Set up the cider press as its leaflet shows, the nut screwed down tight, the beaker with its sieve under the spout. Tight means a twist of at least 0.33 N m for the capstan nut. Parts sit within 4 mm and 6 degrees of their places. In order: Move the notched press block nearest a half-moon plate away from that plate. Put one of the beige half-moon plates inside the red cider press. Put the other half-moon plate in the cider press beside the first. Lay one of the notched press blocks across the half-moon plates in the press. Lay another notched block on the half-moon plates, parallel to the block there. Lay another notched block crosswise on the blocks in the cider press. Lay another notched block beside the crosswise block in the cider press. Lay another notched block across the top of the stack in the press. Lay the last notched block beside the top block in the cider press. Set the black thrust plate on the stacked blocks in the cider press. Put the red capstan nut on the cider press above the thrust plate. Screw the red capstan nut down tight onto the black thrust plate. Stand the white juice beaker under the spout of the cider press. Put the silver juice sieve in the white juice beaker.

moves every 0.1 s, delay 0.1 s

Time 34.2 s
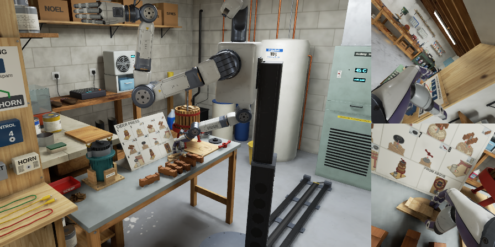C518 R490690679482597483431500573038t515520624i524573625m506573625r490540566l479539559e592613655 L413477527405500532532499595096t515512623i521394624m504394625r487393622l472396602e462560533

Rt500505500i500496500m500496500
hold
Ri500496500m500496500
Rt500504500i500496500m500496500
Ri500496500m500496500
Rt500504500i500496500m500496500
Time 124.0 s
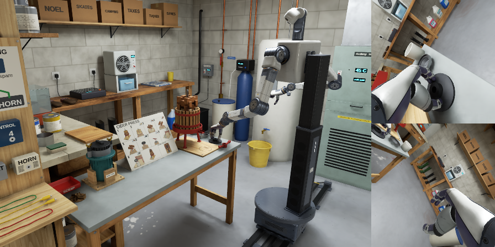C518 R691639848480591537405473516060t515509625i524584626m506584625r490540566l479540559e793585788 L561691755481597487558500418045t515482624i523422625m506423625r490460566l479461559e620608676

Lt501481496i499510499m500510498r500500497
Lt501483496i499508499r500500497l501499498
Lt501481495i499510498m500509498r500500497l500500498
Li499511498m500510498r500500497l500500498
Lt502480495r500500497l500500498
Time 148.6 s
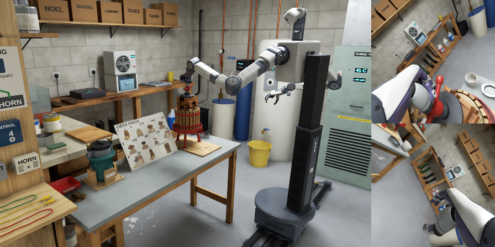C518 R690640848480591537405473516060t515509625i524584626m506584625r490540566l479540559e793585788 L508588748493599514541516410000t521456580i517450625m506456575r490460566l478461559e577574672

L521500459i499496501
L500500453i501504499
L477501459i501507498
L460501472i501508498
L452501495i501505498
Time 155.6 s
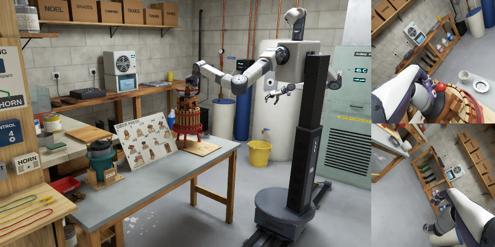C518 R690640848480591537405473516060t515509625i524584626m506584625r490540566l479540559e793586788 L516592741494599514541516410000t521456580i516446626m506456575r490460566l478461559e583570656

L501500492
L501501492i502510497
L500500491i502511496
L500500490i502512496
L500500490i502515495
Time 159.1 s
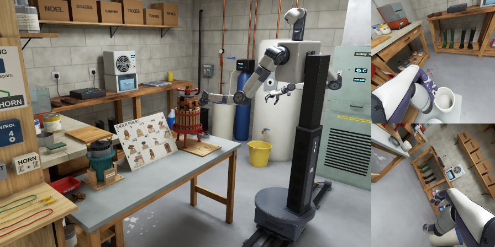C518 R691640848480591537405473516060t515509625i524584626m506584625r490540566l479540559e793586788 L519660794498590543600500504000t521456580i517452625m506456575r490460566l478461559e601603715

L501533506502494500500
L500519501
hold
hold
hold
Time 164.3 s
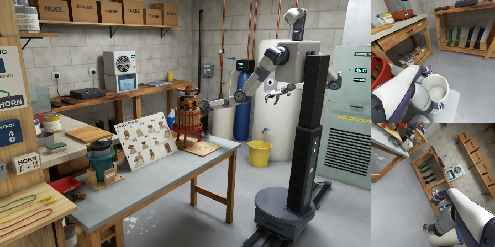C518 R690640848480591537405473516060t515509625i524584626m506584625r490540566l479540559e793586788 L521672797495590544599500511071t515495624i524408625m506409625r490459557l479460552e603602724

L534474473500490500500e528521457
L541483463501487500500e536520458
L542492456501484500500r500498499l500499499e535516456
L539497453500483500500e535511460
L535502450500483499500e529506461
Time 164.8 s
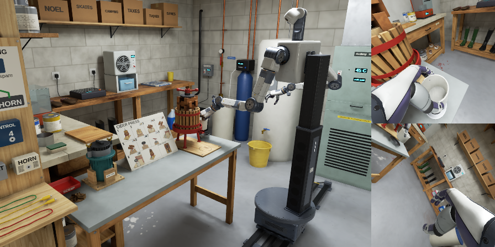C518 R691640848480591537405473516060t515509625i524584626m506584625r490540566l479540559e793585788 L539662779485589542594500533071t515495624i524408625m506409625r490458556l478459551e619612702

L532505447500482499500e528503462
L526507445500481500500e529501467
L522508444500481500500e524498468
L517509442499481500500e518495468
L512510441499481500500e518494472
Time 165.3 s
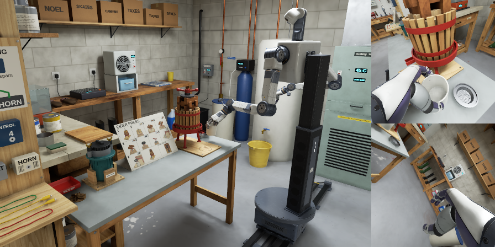C518 R691639848480591537405473516060t515509625i524584626m506584625r490540566l479540559e793585788 L554665750473589535578499562071t515495624i524408625m506409625r490457556l478459551e634613683

L505510441500481500500e518495477
L499510440500482500500
L491509442500484500500
L483509444500485500500
L474509457500487500500
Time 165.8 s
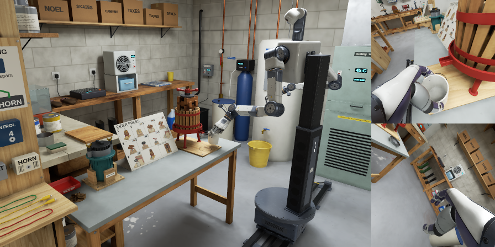C518 R691639848480591537405473516060t515509625i524584626m506584625r490540566l479540559e793586788 L554670719463589525554499584071t515495624i524408625m506409625r490457556l478459551e643610671

L468508471499490500500
L470507492499493500500
L477506506499496500500
L487503509
hold
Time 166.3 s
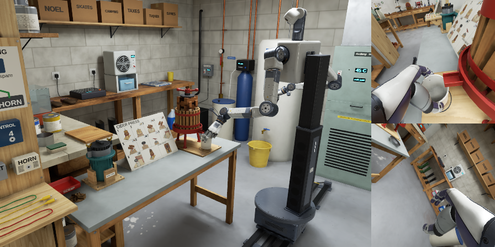C518 R690640848480591537405473516060t515509625i524584626m506584625r490540566l479540559e793586788 L540674710460590519542500591071t515495625i524408625m506409625r490457556l478459551e635611676

L501499500500500500500
hold
L500500500
hold
L499501501
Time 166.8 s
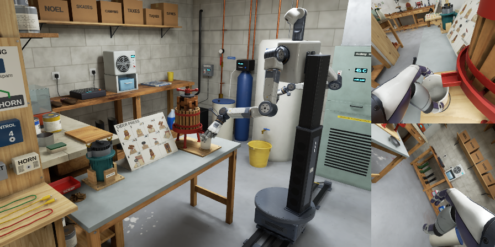C518 R690639848480591537405473516060t515509625i524584626m506584625r490540566l479540559e793586788 L540674710460590519542499591071t515495625i524408625m506409625r490457556l478459551e635611676

L499502501500500499500
L499503501
L500504500
L500505500
L500505500
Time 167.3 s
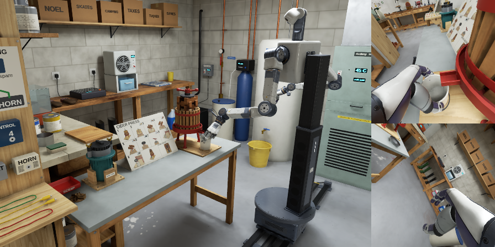C518 R691639848480591537405473516060t515509625i524584626m506584625r490540566l479540559e793586788 L539676711461590519542499591071t515495625i524408625m506409625r490457556l478459551e634612677

L501504500
hold
L500500500
hold
hold
hold
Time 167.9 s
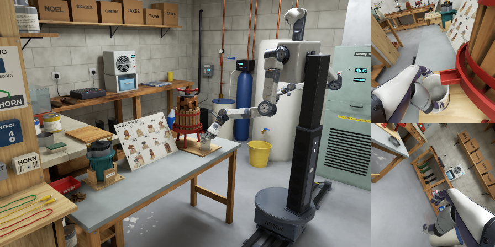C518 R691639848480591537405473516060t515509625i524584626m506584625r490540566l479540559e793586788 L540677711461590519542499591071t516495625i524408625m506409625r490457556l478459551e634612677

L500500500
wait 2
L501500500
Lt499485499m500507500
L501500499
Lt499490500i500505501m500505500
Lt501498500i500501500m500501500
Lt501502500i500499500m500499500
Lt501503500i500496500m500497500
Lt500507500i500494500m500494500r500501501l500500501
Lt500513499i499493500m500489500r500503503l500501504
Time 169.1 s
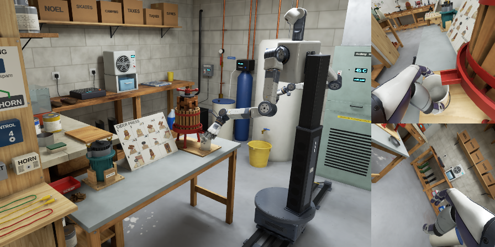C518 R691639848480591537405473516060t515509625i524584626m506584625r490540566l479540559e793586788 L540677710461590519542499591080t516499624i524403625m506405625r490457556l478459551e634612677

Lt499510500i500494500m500493500r500502506l501503504
Lt499505500i500497500r500501506l500501504
Lr500500503l500500503
Lr500500502l500500503
L502497500t500499500r500500502
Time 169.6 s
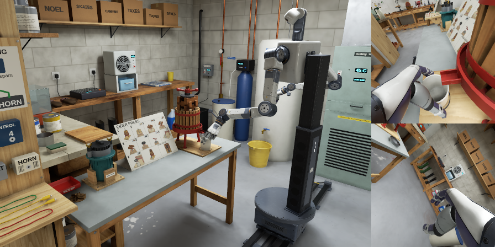C518 R691639848480591537405473516060t515509625i524584626m506584625r490540566l479540559e793586788 L540677710461590519542499591096t515509624i524398625m506398625r490460563l478460557e634612677

L506486497r500500502l501500502
L513476499t500504499i500496499m500496500r500500502
L522474510t500504499r500500502l501500501
L529478526500502500500e513500499
L527484543500505500500e499500502
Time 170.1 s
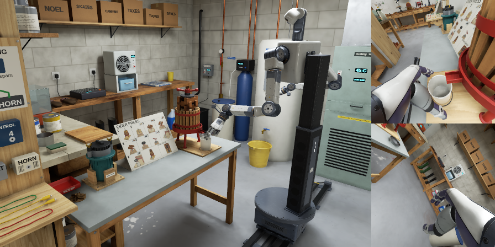C518 R691639848480591537405473516060t515509625i524584626m506584625r490540566l479540559e793586788 L547667713461590519542499591096t515512623i524394624m506394625r490460566l479461559e639611675

L522490554500509499500e492503511
L513496560499514498500e489506521
L505501562498518497500e485506525
L498505563498520498500e479504528
L493508561498520498500e476502529
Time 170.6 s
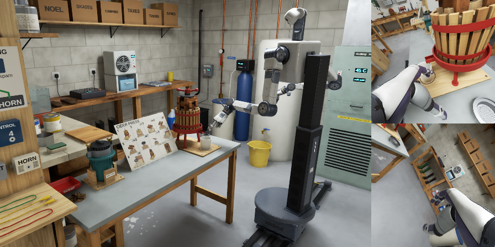C518 R691639848480591537405473516060t515509625i524584626m506584625r490540566l479540559e793586788 L554665746470592526565500576096t515512623i524394624m506394625r490460566l479461559e633614685

L487512560498519498500e474500534
L481515557499516498500e473498538
L476520553500511499500e471494543
L475523543500506500500e467490540
L481523525e475490528
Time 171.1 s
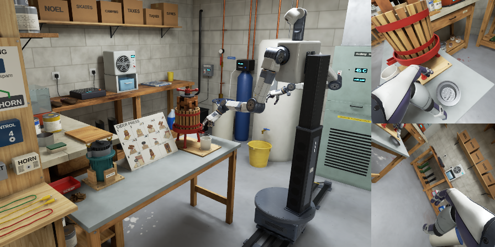C518 R691639848480591537405473516060t515509625i524584626m506584625r490540566l479540559e793586788 L544674775479593530582500558096t515512623i524394624m506394625r490460566l479461559e618611706

L487519509
L495512502
hold
hold
hold
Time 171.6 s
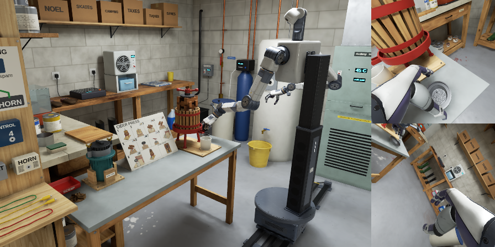C518 R691639848480591537405473516060t515509625i524584626m506584625r490540566l479540559e793586788 L541679778479593530582500558096t515512623i524394624m506394625r490460566l479461559e614610711

L499509499
L499518499500500499500
L500521499
L500519500t500496501i500505501m500504500
L501515500i500503501m500503500r500500499
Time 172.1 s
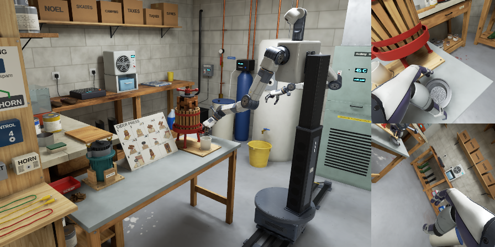C518 R691639848480591537405473516060t515509625i524584626m506584625r490540566l479540559e793586788 L541686778480593530582499558096t515512623i524394624m506394625r490460566l479461559e614609713

L500509501i500503501m500503500r500501500
L500505500r500501500
Lr500500501
Lr500499500
Lt500494500i500504500m500505500
hold
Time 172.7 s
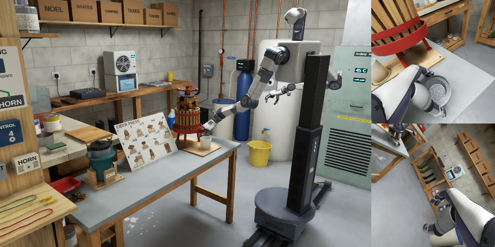C518 R691639848480591537405473516060t515509625i524584626m506584625r490540566l479540559e793586788 L541690778480593530582499558094t515508624i524399626m506398625r490460566l479461559e613609716

Lt500494500i500503499m500505500
Lt500501500i500498500m500505500
Lt500497500i500501500m500501500
Lt500490501i500504501m500502500r500500499
Lt500484501i500507501m500504500r500500497l500500497
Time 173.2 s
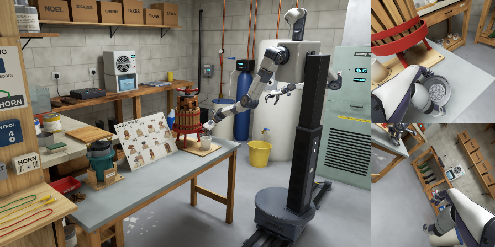C518 R691639848480591537405473516060t515509625i524584626m506584625r490540566l479540559e793586788 L541690778480593530582499558086t515503624i524402626m506403625r490460566l479461559e613609716

Lt500483501i500508501m500508500
Li499508501r500500497
Lt501484501i499509501m500510500r500500497l501499498
Ll501499498
Li499508501m500509500r500500497l501499498
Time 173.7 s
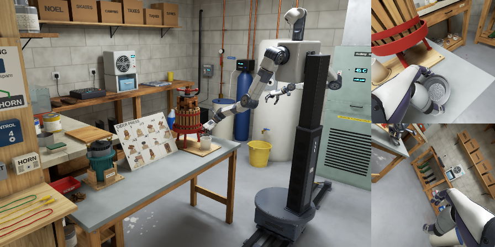C518 R691639848480591537405473516060t515509625i524584626m506584625r490540566l479540559e793586788 L541690778480593530582499558083t515501624i524403625m506403625r490460562l479460556e613609716

Lt501483501l500500498
L500498500r500499497l500500498
L500488500
L501477498r500499498l500499498
L507471489499500500500
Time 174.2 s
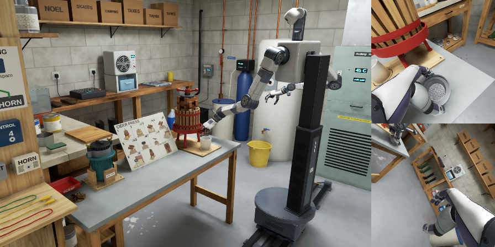C518 R691640848480591537405473516060t515509625i524584626m506584625r490540566l479540559e793586788 L541685778479593530582499558083t515501624i524403625m506404625r490459558l479459552e614609713

L515472477499500499500r499499499
L520475464498500497500e511506453
L522477455497500496500e511502448
L520479450496500495500r500499499e510499449
L517481449496500495500e509495450
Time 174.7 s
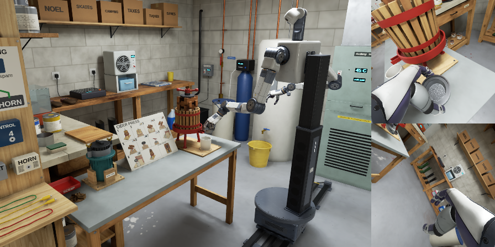C518 R691639848480591537405473516060t515509625i524584626m506584625r490540566l479540559e793586788 L550673761483595527582498558083t515501624i524403625m506404625r490458557l478459551e619612694

L514482447496500494500
L512483445495501494500
L508485443495501494500
L503486443495500494500e501480454
L497488444496500495500e498477457
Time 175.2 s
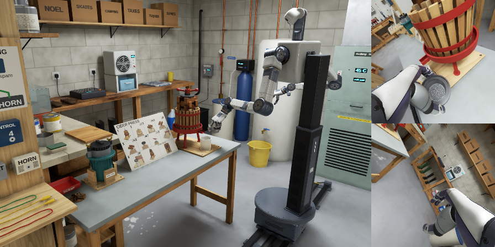C518 R691639848480591537405473516060t515509625i524584626m506584625r490540566l479540559e793586788 L557664732494598519582494557083t515501624i524403625m506404625r490457556l478459551e624607668

L491490444496500495500e497475460
L484495448497500496500e495477468
L478500456498500498500e493480477
L478505473498500499500
L481507489
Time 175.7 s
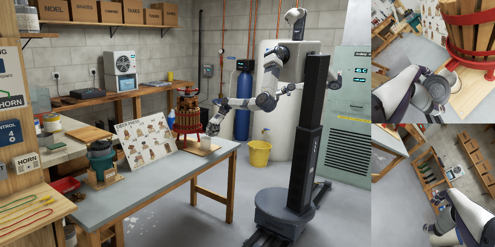C518 R691639848480591537405473516060t515509625i524584626m506584625r490540566l479540559e793586788 L551661705500599514581491558083t515501624i524403625m506404625r490457556l478459551e623594649

L489506498
hold
hold
hold
hold
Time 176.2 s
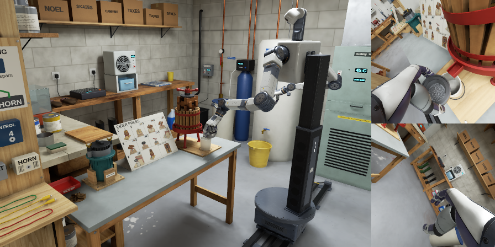C518 R691639848480591537405473516060t515509625i524584626m506584625r490540566l479540559e793586788 L547663704500599514581492558083t515501624i524403625m506404625r490457556l478459551e620594650

L499501502
L497502504
L496502505499500501500
L497502504
L497502504
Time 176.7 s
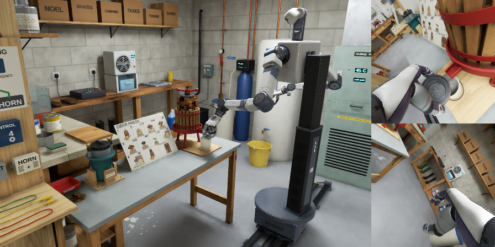C518 R691639848480591537405473516060t515509625i524584626m506584625r490540566l479540559e793586788 L546664705500599513581493558083t515501624i524403625m506404625r490457556l478459551e620595651

L496502504
L496502504
L496501503t499483501m501508500
L496501503
L495501504
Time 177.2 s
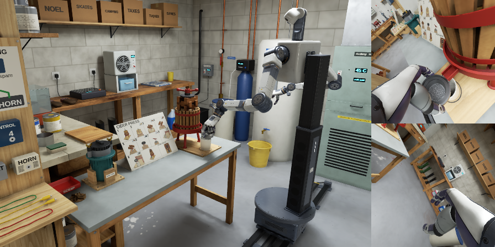C518 R691639848480591537405473516060t515509625i524584626m506584625r490540566l479540559e793586788 L543665707500599513581493558083t514501624i524403625m506404625r490457556l478459551e618596654

L495501504
L496501504
L496501504t502483501
L496501504
L496501503501500501500
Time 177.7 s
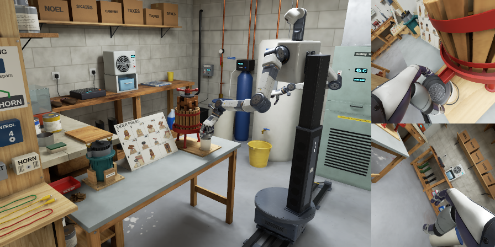C518 R691639848480591537405473516060t515509625i524584626m506584625r490540566l479540559e793586788 L541665709500599513581493558083t515501624i524403625m506404625r490457556l478459551e616597656

L497503502503500503500
L498504501504500505500
L499505500505500506500
L501505500506500507500e510500493
L502506499507500508500
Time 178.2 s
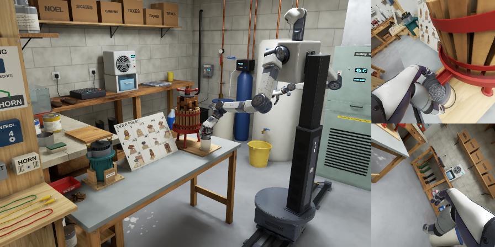C518 R691640848480591537405473516060t515509625i524584626m506584625r490540566l479540559e793586788 L540667710491598520582496557083t515501624i524403625m506404625r490457556l478459551e620598655

L501506499506500507500
L501506499505500506500
L501506499505500506500
L501506499504500505500
L501505499502500503500
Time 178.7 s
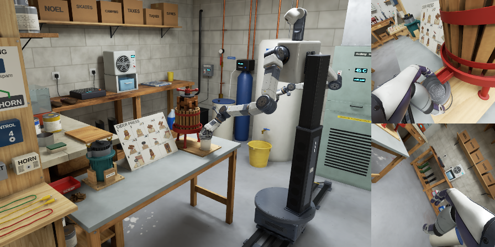C518 R691639848480591537405473516060t515509625i524584626m506584625r490540566l479540559e793586788 L540670710480594529582500557083t515501624i524403625m506404625r490457556l478459551e626599654

L500504500501500501500
L500503500
hold
L500501500
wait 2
Lt500490501i500505501m500505500
Lt500498500i500501500m500501500
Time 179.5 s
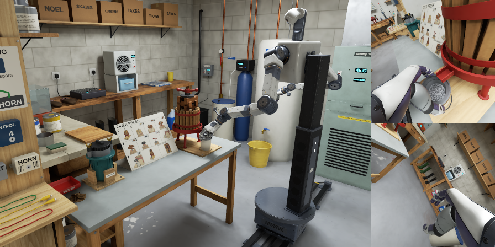C518 R691639848480591537405473516060t515509625i524584626m506584625r490540566l479540559e793586788 L540672710479593530582500557086t516503624i524402625m506402625r490457556l478459551e627600655

Lt500502500i500498500m500498500
Lt500504500i500496500m500496500
Lt500508499i499496500m500492500r500501501l500501501
Lt500508499i500494499r500503503l501502503
Lt500505499i500497499r500502506l500502505
Lt500501500
Lr500500503l500500502
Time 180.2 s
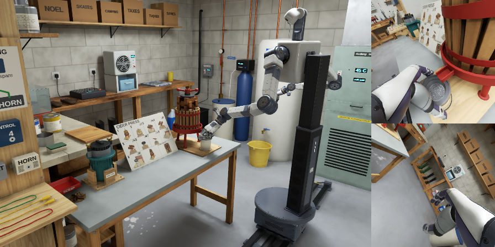C518 R691639848480591537405473516060t515509625i524584626m506584625r490540566l479540559e793586788 L540672710479593530582500557096t515512623i524395625m506395625r490460561l478461555e627600655

Lr500500502l501500502
Lr500500502
Lr500500502l500500502
Lr500500502l500500502
Lr500500502
L501496498
L505485494500499501500
L511472491499494502500t500491501i500513501m500510500
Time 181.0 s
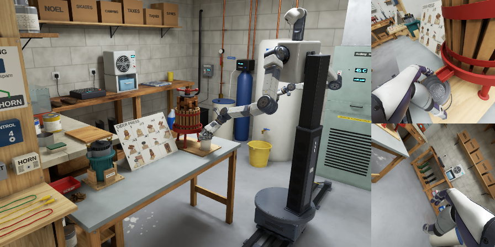C518 R691640848480591537405473516060t515509625i524584626m506584625r490540566l479540559e793586788 L540671710479593530582500557096t515511623i524395624m506395625r490460566l479461559e627600654

L522461491496487505500t500489501i500516501m500513500e523501495
L529455493494480507500t500487500i500513500m500512500e529508505
L534453496492476508500t500489500i500505500m500512500e529514516
L533457498492477508500t500495500i500505500m500505500e524515520
L526466498494483506500t500494500m500505500
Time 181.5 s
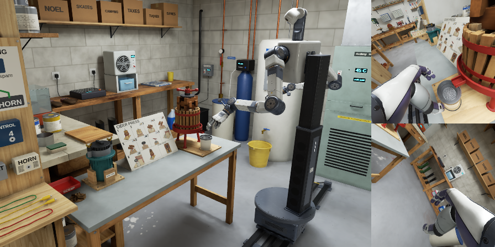C518 R691639848480591537405473516060t515509625i524584626m506584625r490540566l479540559e793586788 L553648705462592512560514578068t515495624i524412625m506412625r490460566l479461559e641603656

L517476498496489503500t500495500i500502500m500501500
L508489499t500498500i500501500m500502500
Lt500497500i500503500m500502500
Lt499500500i500501500
hold
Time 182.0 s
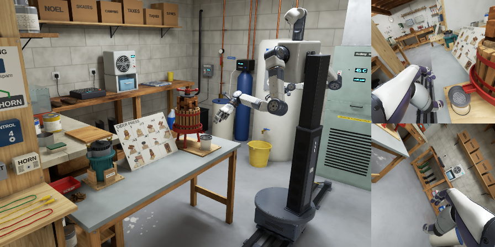C518 R691639848480591537405473516060t515509625i524584626m506584625r490540566l479540559e793586788 L559640704458591502549521585060t515490624i524416625m506415625r490460566l479461559e644605659

Lt500501500i500499500
hold
hold
hold
hold
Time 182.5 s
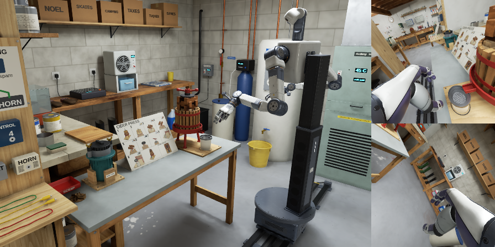C518 R691639848480591537405473516060t515509625i524584626m506584625r490540566l479540559e793586788 L559640704458591502549521585060t515491624i524416625m506416625r490460566l479461559e644605659

hold
hold
hold
hold
hold
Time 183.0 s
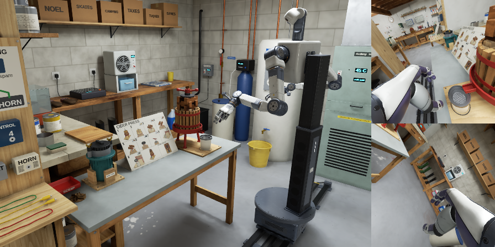C518 R691639848480591537405473516060t515509625i524584626m506584625r490540566l479540559e793586788 L559640704458591502549521585060t515491624i524416625m506416625r490460566l479461559e644605659

done
